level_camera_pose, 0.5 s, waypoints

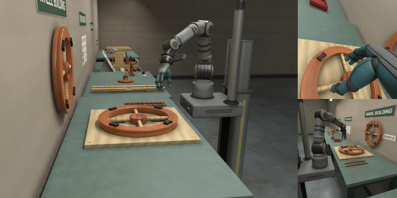R 80 272 1256, 13 98 -11, -59 -2 -81, 60, tips 13 3 104, 18 75 106, 3 76 105. Base. Camera 463, 0 26 97, 100 -1 0
R520568564513598489441498419060t500500500i500500500m500500500 B500500500

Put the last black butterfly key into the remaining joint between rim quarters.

R520563570513599489441499419060
